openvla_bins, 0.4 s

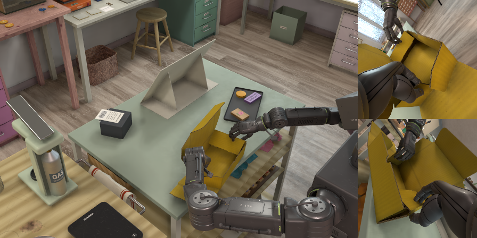R 255 89 1738, -37 57 73, -93 -17 -34, 28, tips 11 22 103, 18 59 105, 3 66 104, -11 61 102, -23 63 92. L 87 216 1625, -21 69 69, -57 49 -66, 0, tips 11 -32 103, 18 -42 105, 4 -41 105, -10 -40 102, -23 -42 91. Base. Camera 2027, 1 -78 -62

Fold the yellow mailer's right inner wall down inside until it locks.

122 131 129 138 100 88 36 127 125 129 128 129 129 128 127 128 128 127 128 128 125 128 128 128 128 128 128 128 0 128 128 128 128 128 128 128 128 128 128 128 128 128 128 128 128 128 128
